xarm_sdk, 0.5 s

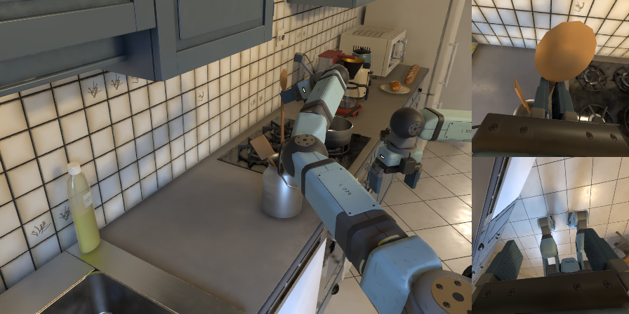R 508 54 1171, 0 0 -100, 0 -100 0, 94. L 889 220 1289, 57 65 -50, 70 -70 -12, 9. Camera -245 655 1717, 86 -20 -47, -23 -97 1
right.set_servo_cartesian([508.2, 54.0, 1171.1, -180.0, 0.0, 0.0])
right.set_gripper_position(850)
left.set_servo_cartesian([889.0, 220.4, 1289.2, -166.6, -58.9, 33.4])
left.set_gripper_position(86)

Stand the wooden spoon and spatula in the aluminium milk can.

right.set_servo_cartesian([508.3, 53.9, 1171.0, -180.0, 0.0, 0.0])
left.set_servo_cartesian([873.1, 220.2, 1192.2, -166.5, -58.8, 33.3])
left.set_gripper_position(0)
